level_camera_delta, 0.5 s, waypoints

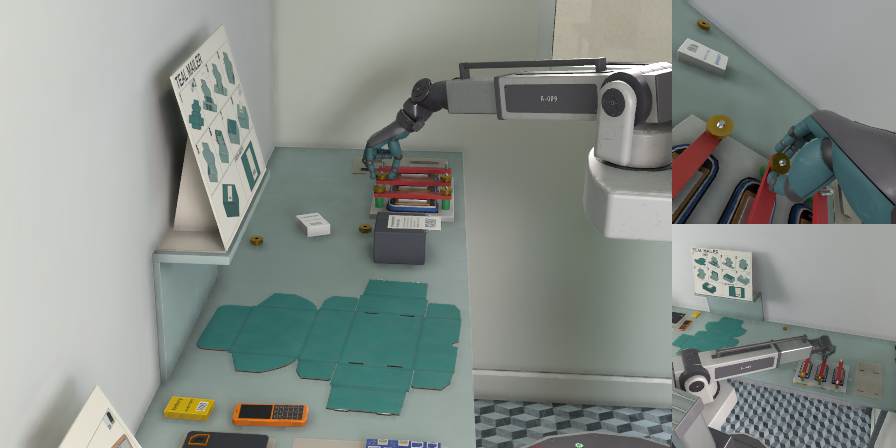R 114 874 2566, 0 100 0, -98 0 18, 27, tips 15 26 123, 24 67 123, 6 67 123, -9 32 78, -18 32 70. Base. Camera 941, 0 37 93, 100 0 0

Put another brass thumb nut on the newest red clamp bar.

R499500500500537499486t501512496i499491499m500491497r500499498l501500499
